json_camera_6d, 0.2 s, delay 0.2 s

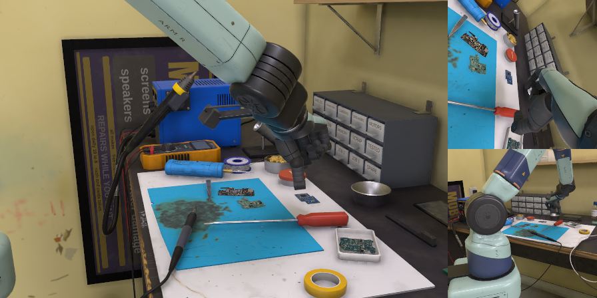R 133 49 795, 33 88 34, 23 -43 88, 31, tips 16 15 108, 16 79 108, 6 43 74, -10 41 65, -21 39 58. Camera 357, -1 -96 -28
{"arm": {"position": [0.133, 0.049, 0.795], "rotation": [-0.918, 0.206, 0.339, 0.228, -0.425, 0.876], "gripper": 0.031, "thumb": [0.016, 0.015, 0.108], "index": [0.016, 0.079, 0.108], "middle": [0.006, 0.043, 0.074], "ring": [-0.010, 0.041, 0.065], "little": [-0.021, 0.039, 0.058]}}

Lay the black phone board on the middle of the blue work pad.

{"arm": {"position": [0.060, 0.034, 0.886], "rotation": [-0.968, 0.159, 0.192, 0.118, -0.389, 0.914], "gripper": 0.032, "thumb": [0.016, 0.015, 0.108], "index": [0.016, 0.079, 0.108], "middle": [0.006, 0.044, 0.073], "ring": [-0.010, 0.040, 0.066], "little": [-0.021, 0.039, 0.059]}}
